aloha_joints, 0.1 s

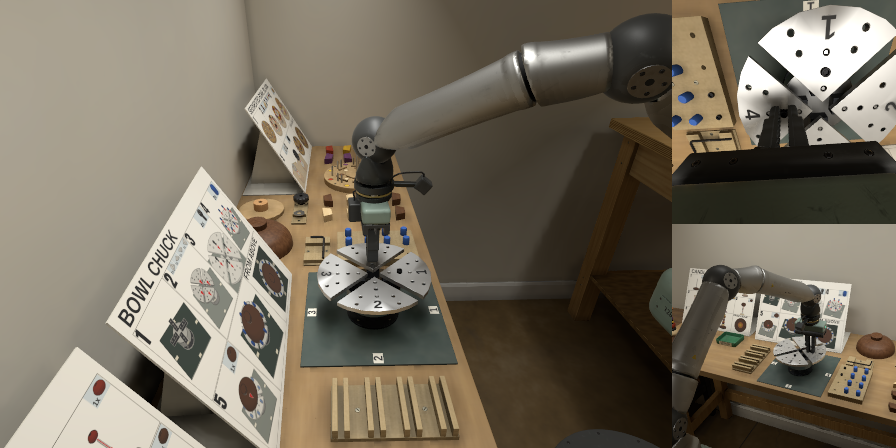R joints -5 49 -29 75 25 62 151, 655 -131 105, 0 0 -100, -2 100 0, 9. Torso joints 498. Base. Camera 715 541 556, 1 -87 -50, -100 0 -2
[-0.083, 0.863, -0.509, 1.306, 0.439, 1.081, 2.636, 0.08, 0.498, 0.000, 0.000, 0.000]

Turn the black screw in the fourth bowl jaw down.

[-0.110, 0.875, -0.558, 1.308, 0.482, 1.088, 2.838, 0.22, 0.498, 0.000, 0.000, 0.000]
